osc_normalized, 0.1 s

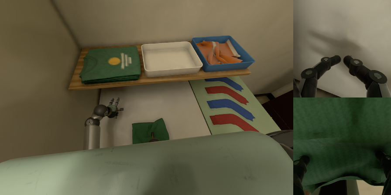R 173 -56 773, 0 0 -100, 0 -100 0, 119, tips 0 -69 145, 23 103 129, 0 68 147, -23 102 129. L 467 194 846, 36 -15 -92, -93 1 -37, 4, tips 0 12 145, 23 -102 130, 0 -10 147, -23 -103 129. Base. Head -6 59. Camera 119 -7 1604, 51 -6 -86, -11 -99 0

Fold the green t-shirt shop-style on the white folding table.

[-0.010, 0.001, 0.000, 0.000, 0.000, 0.000, -0.84, 0.000, 0.000, 0.000, 0.000, 0.000, 0.000, 0.000, 0.000, 0.000, 0.000, 0.000, 0.000, 0.000, 0.000, 0.000, 0.000, 0.000, 0.000, 0.94, 0.000, 0.000, 0.000, 0.000, 0.000, 0.000, 0.000, 0.000, 0.000, 0.000, 0.000, 0.000, 0.000, 0.000, 0.000, 0.000, 0.000]
